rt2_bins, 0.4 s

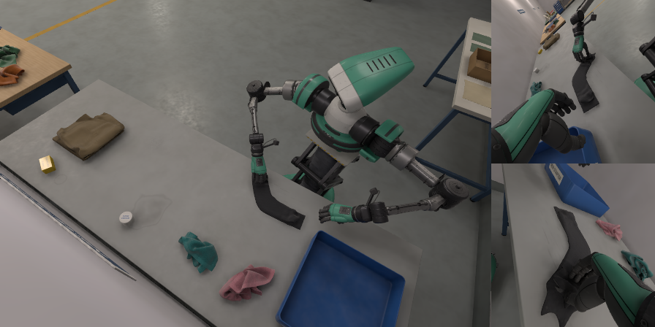R 426 -128 20, 2 3 -100, 51 86 4, 25, tips 15 27 124, 21 67 125, 4 67 125, -13 67 122, -27 69 109. L 408 273 173, 1 0 -100, -39 92 0, 52, tips 15 -13 124, 21 -81 125, 4 -81 125, -13 -81 121, -27 -83 109. Base. Camera 991 308 1161, -41 -40 -82, -75 66 5

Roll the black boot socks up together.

0 125 124 128 128 128 128 157 128 124 128 128 132 128 128 132 128 128 132 128 128 132 128 128 128 128 128 128 128 117 128 128 128 128 128 128 128 128 128 128 128 128 128 128 128 128 128 128
